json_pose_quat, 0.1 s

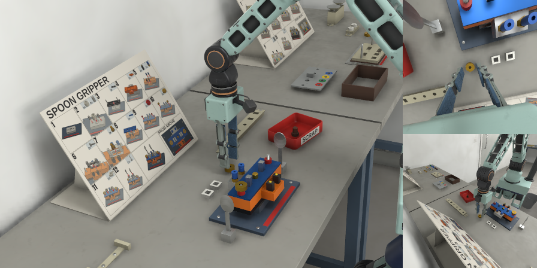R 521 -59 48, -1 0 -100, 19 98 0, 38. Base. Camera 122 1139 814, 32 -82 -48, -94 -32 -8
{"arm": {"position": [0.521, -0.059, 0.048], "rotation": [0.003, -0.093, -0.996, 0.000], "gripper": 0.038}, "base": [0.000, 0.000, 0.000]}

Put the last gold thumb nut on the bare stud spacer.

{"arm": {"position": [0.521, -0.059, 0.032]}}
